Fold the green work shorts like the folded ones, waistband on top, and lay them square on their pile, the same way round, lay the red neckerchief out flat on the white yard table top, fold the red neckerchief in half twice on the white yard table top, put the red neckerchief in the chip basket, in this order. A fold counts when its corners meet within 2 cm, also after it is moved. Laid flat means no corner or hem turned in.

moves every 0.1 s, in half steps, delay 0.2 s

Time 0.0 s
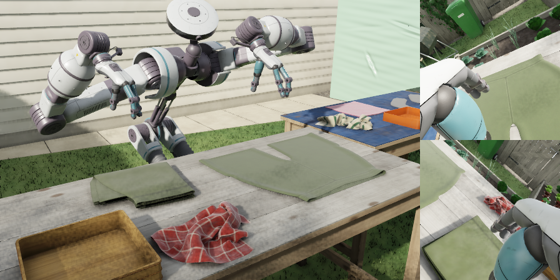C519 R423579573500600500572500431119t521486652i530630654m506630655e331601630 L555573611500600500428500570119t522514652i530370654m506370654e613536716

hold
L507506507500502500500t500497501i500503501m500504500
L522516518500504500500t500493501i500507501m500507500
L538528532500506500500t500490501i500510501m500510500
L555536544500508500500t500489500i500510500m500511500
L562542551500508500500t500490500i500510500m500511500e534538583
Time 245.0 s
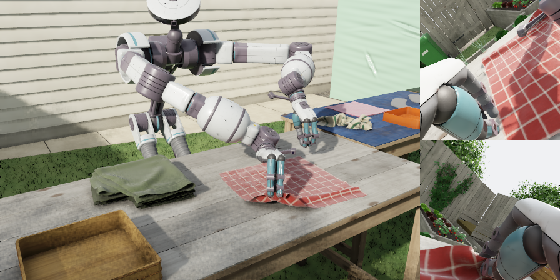C519 R546629505492572431493430429000t521545654i531562655m505557653e450559586 L591624599505599491464510593004t522455654i530429655m506430654e618555738

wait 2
R501494498t503528489i497483493m501497498
R500486497t502510495i498504500m500512501
R500480497t501487499i499519501m500527502
R500478497t501478501i502526500m500531502
R501480496t501475502i501525499m501523501
R499482494t500487501i501514499
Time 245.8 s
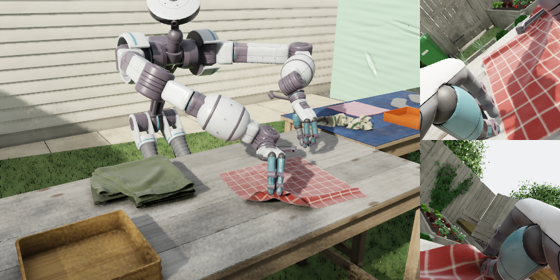C519 R546626505492572431493430429001t521547652i529568655m505568653e449558586 L591624599505599491464510593004t522455654i530429655m506430654e618555738

R500490497t500497500m500503500
hold
Ri500499500
R500500500
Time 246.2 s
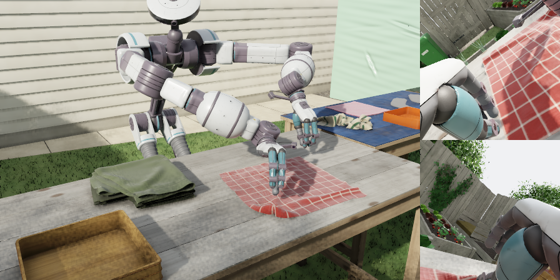C519 R546623504492572431493430429047t521524654i530591655m506591655e449556585 L591624599505599491464510593004t522455654i530429655m506430654e618555738

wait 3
R499492504506494499500 L491512506500498500500
R497486510513486499500 L483524510502498501500
R492478514521478498500e439454479 L475536514503498502500
R489476519527472500500 L475538514506500502500
R486476520529470501500 L479538509506500502500
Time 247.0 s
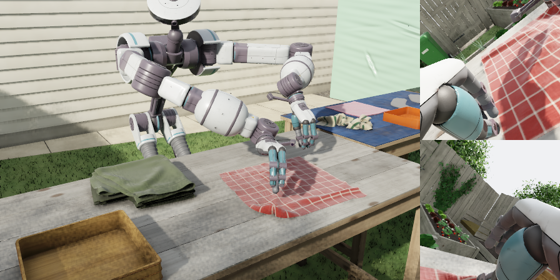C519 R546622505495574433496433426045t521525654i530590655m505591655e445554584 L589626600505600491463510592004t522455654i530430655m506430654e618556738

R486480520528468502500 L487532505505500503500
R488484516525470503500 L493522500503500502500
R488488514522472503500 L497516500503500502500
R490492510518478503500e455478495 L498510499
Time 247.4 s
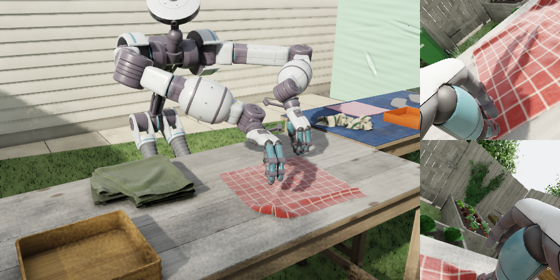C519 R544618509506585448512447416045t521525654i530590655m505591655e430545580 L585633602503600495463506593004t522455654i530430655m506430654e617559736

R491494506513484502500e468482497 L500508500502500501500
R497498505e486488500 Le499496494
hold
hold
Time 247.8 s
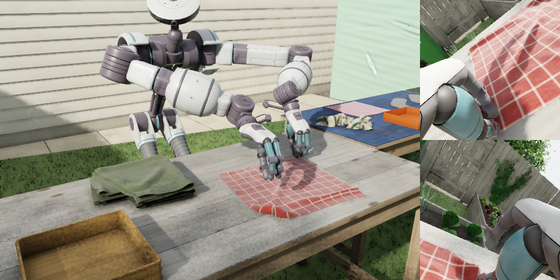C519 R542616512512591460527458413045t521525654i530590655m505591655e421541579 L585636602502600496463504593004t522455654i530429655m506430654e617560735

hold
hold
hold
L500502500
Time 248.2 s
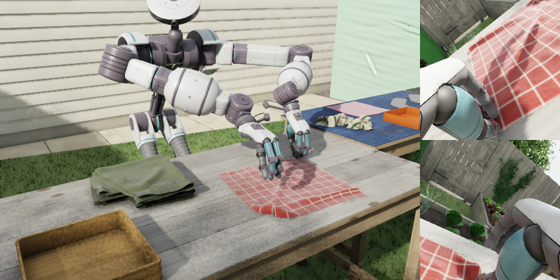C519 R542616512512591461527459413045t521525654i530590655m505591655e420541579 L585636602502600497463504593004t522455654i530429655m506430654e617559735

hold
L500504500
L500504500
L500506500
hold
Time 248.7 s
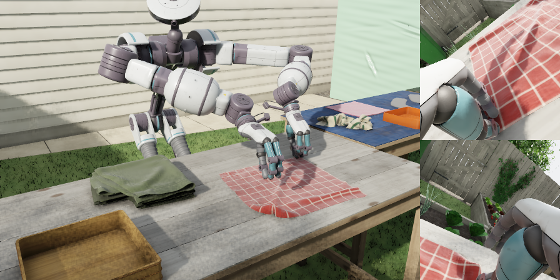C519 R542616512512591461527459413045t521525654i530590655m505591655e420540579 L585637602502600496463504593004t522455654i530429655m506430654e617559735

hold
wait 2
L501502506
L501502513
L501504520
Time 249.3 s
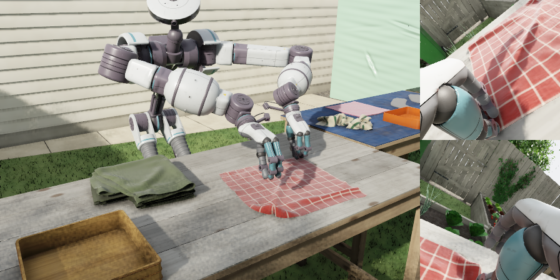C519 R542616512512591461527459413045t521525654i530590655m505591655e420540579 L585637602502600496463504593004t522455654i530429655m506430654e617560735

L500504524
L500504527
L502504528
L502504528t499501500
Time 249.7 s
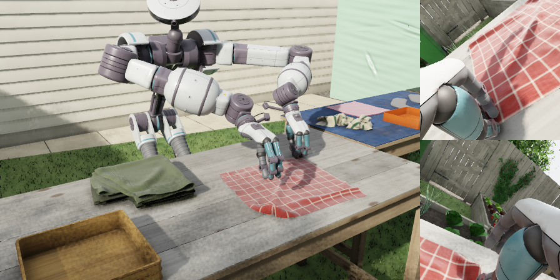C519 R542616512512591461527459413045t521525654i530590655m505591655e420540579 L585638605502600496463504593004t522454653i530429655m506430654e617560738

L500504527t499502500
L502504528
L502504528502500501500t499504500
L499504529
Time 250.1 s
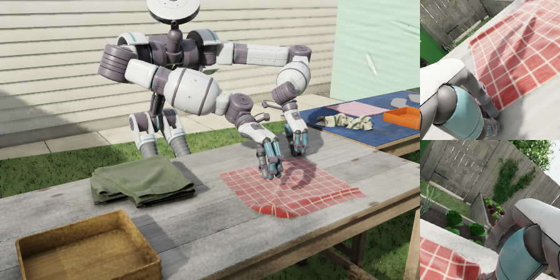C519 R542616512512591461527459413045t521525654i530590655m505591655e420540579 L585638611502600496463504593002t522452653i530429655m506430654e618560743

L500504527t498504501
L500504527
L502504528t499503501
L501504530
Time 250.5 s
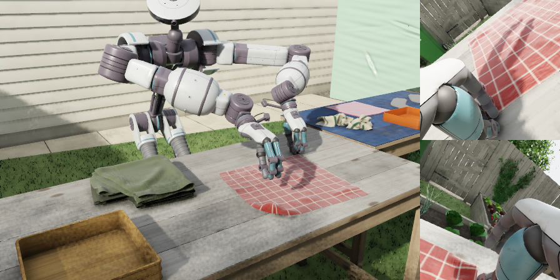C519 R542616512512591461527459413045t521525654i530590655m505591655e420540579 L585638616502600497463504593004t522454652i530429655m506430654e618560749

L501506530t499504501
L499506529
L502504528
L502506528t499504502
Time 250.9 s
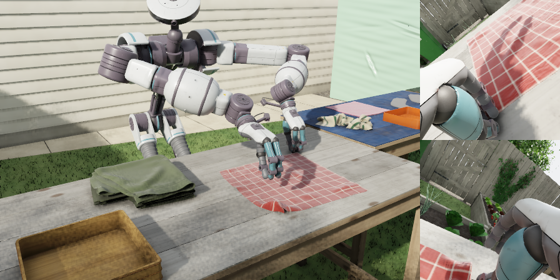C519 R542616512512591461527459413045t521525654i530590655m505591655e420540579 L585638622501600497463504593003t521454653i530429655m506430654e618560754

L502506528
L500506527
L500506524
L502506518t499506501
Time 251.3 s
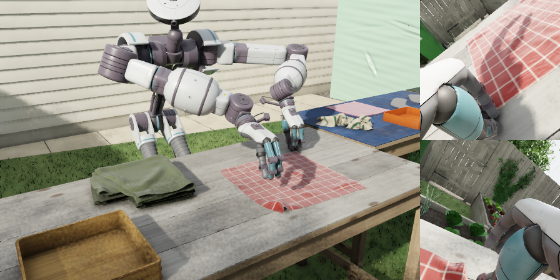C519 R542616512512591461527459413045t521525654i530590655m505591655e420540579 L585638627501600497463504593002t521453653i530429655m506430654e618560760

L502504514
Lt499506501
hold
L500506500501502498500
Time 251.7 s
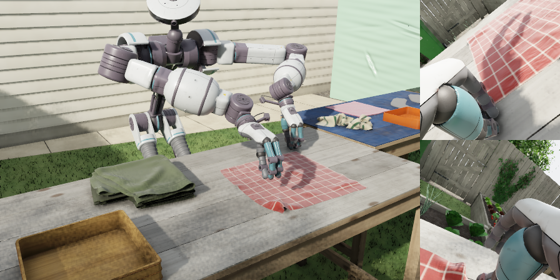C519 R542616512512591461527459413045t521525654i530590655m505591655e420540579 L585638631501600497463504593004t521454654i530429655m506430654e617560764

hold
hold
R496498499504494501500 L500496500502500501500t500504500
R488498499508486503500 L501488496503500502500t500503500
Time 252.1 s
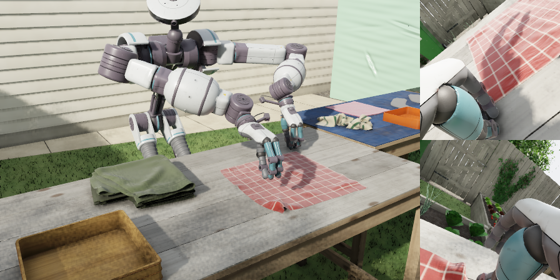C519 R542616512512591461527459413045t521525654i530590655m505591655e420540579 L585638631502600497463503593005t521455654i530429655m506430654e617560764

R480494501509480504500 L502480487505500503500t500501500
R476494503512476504500 L499478477506500502500t501497500
R479496502512478504500 L498484464508500503500
R484498501508482503500 L498492457508500503500t500497499
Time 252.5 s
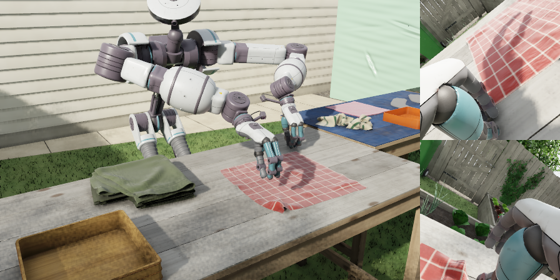C519 R541615513513593465535463414045t521525654i530590655m505591655e416539578 L586636630500600499463501593008t521458654i530429655m506430654e617559763

R490500503506488502500 L499496453507500505500
R490500503506490502500e487484501 L498498454507500505500
R489498505508490503500e489482502 L496498453507500505500e500494441
R488498506507490505500 L496500453507500505500
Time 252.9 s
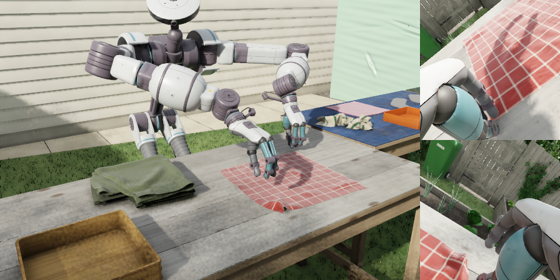C519 R537615513515595472547469417045t521525654i530590655m505591655e409537578 L585634623498600504463496593004t521455653i530429655m506430654e618558753

R485498507508488506500 L498508462508500503500
R481502509510486507500 L498518472508500503500
R483500507509488504500 L499522484505500503500
R490498507508490503500 L500516493503498502500
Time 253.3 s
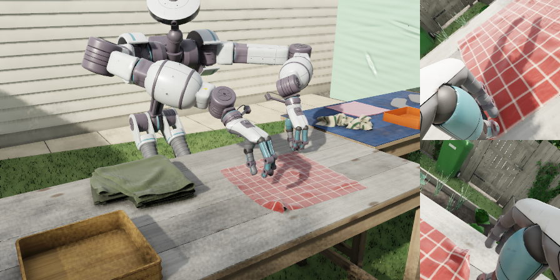C519 R535615515514597478554474420045t521525654i530590655m505591655e407534579 L584634614495599509464490593004t521454653i530429655m506430654e618558742

R497498505 L501508498
hold
hold
hold
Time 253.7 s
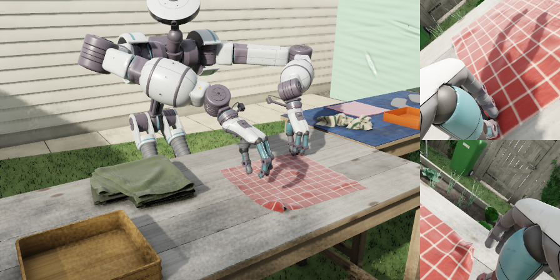C519 R533614517513598484560479423045t521525654i530590655m505591655e404532579 L584637612493599512463486592004t521454653i530429655m506430654e617559738

L500502500
hold
L500504500
L500504500
L499506502
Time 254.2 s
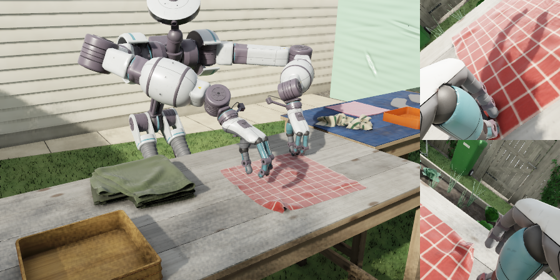C519 R532615517513598484560479422045t521525654i530590655m505591655e404532579 L584637612493599512463486592004t521454653i530429655m506430654e617559738

hold
L500504503
hold
hold
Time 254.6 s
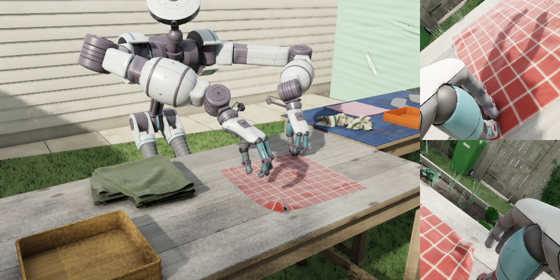C519 R532614517513598484560479422045t521525654i530590655m505591655e404532579 L584638612493599512463487592004t521454653i530430655m506430654e617559738

L500504500
hold
Li500499500
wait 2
L501504506
L505504511
L508504516
L510504517502502501500
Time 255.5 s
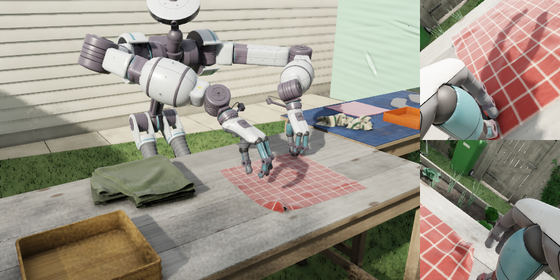C519 R532615517513598484560479422045t521525654i530590655m505591655e404532579 L584638612493599512463487592004t521454653i530430654m506430654e617560738

L511502520i500498500
L511502520
L511504520
L509502519i500499501
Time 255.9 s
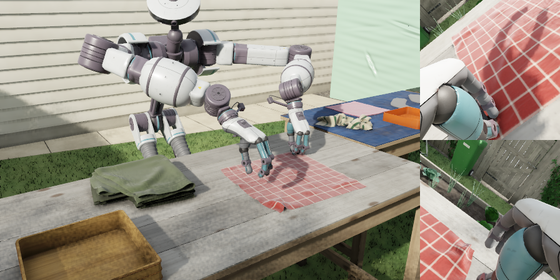C519 R532614517513598484560479422045t521525654i530590655m505591655e404532579 L586638615493599512464486592004t521454653i530430654m506430654e618559742

L509502519
L510502517i500500501
L510504517
L508504516
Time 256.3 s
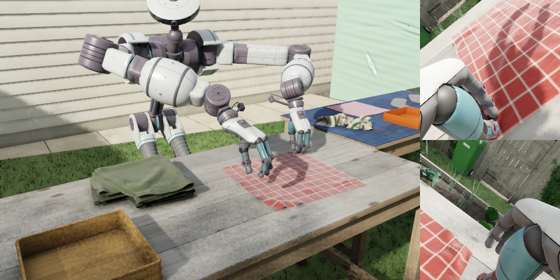C519 R532614517513598484560479422045t521525654i530590655m505591655e404532579 L588638619493599512464486592004t521454653i530429655m506430654e618559746

L506502512
L504502508
hold
hold
